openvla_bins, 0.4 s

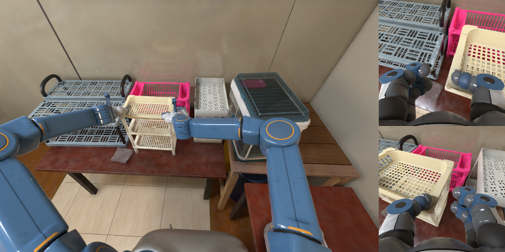R -76 -62 812, -25 -31 92, 96 -17 20, 32, tips 0 -27 115, 16 27 118, -15 27 117. L -367 -70 824, -19 -14 97, 96 -21 16, 30, tips 0 26 106, 15 -27 109, -15 -27 109. Camera 917, 0 -68 -73

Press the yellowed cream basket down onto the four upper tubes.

127 114 108 128 128 128 87 128 125 128 128 130 128 128 130 128 131 114 110 128 128 128 98 128 132 128 128 126 128 128 126 128
